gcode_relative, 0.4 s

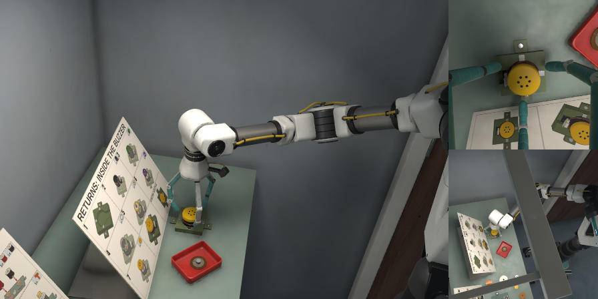R 616 -163 847, 0 0 -100, 45 89 0, 79, tips 0 -46 199, 40 23 199, -39 23 199. Base. Camera 307 753 1749, 20 -80 -57, -95 -30 8

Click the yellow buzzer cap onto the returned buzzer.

G91 G1 X-9.9 Y0.0 Z49.6 A0.8 B-7.7 C-0.1 S79.3
